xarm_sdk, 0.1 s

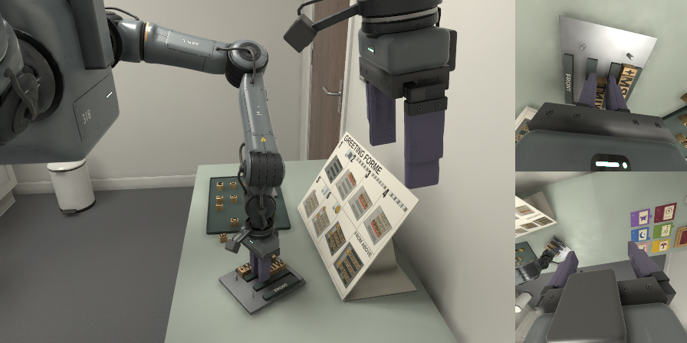R 512 -358 532, 15 -1 -99, -1 -100 1, 94. L 383 31 37, 0 0 -100, -54 84 0, 21. Base. Camera 348 -714 697, 4 89 -45, 100 -6 -2
right.set_servo_cartesian([512.1, -358.1, 532.4, 179.3, -8.4, -0.4])
right.set_gripper_position(850)
left.set_servo_cartesian([383.3, 30.6, 37.1, 179.8, -0.1, -147.4])
left.set_gripper_position(190)
base.move(0.0, 0.0, 0.0)

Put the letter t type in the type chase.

right.set_servo_cartesian([512.0, -358.1, 532.6, 179.3, -8.4, -0.4])
left.set_servo_cartesian([382.8, 30.7, 37.1, 179.8, -0.1, -147.4])
left.set_gripper_position(281)
base.move(0.0, -0.2, 0.0)
